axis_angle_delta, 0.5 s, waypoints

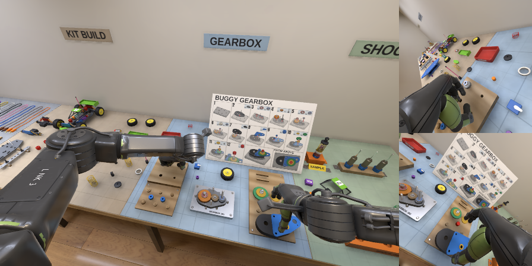R 390 -164 117, -1 0 -100, 100 1 -1, 84, tips 15 -3 125, 24 96 125, 6 97 125, -10 40 66, -21 39 60. L 525 205 73, 4 3 -100, -43 -90 -5, 10, tips 17 -29 106, 18 -65 108, 6 -43 74, -10 -40 65, -22 -39 59. Base. Camera 107 17 627, 74 16 -65, 21 -98 0

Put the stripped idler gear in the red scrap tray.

right position: 0.0 0.0 0.0; thumb: 0.0 0.0 0.0; index: 0.0 0.0 0.0; middle: 0.0 0.0 0.0; ring: 0.0 -0.1 0.0; little: 0.0 0.0 0.0
left position: -1.9 -4.2 0.6; rotation: 0.03 -0.01 -1.00 32.9; gripper: 1.0; thumb: 0.0 0.0 0.0; index: 0.0 0.0 0.0; middle: 0.0 0.0 0.0; ring: 0.0 0.0 0.0; little: 0.1 0.1 0.1
base: 0.0 0.0 0.0
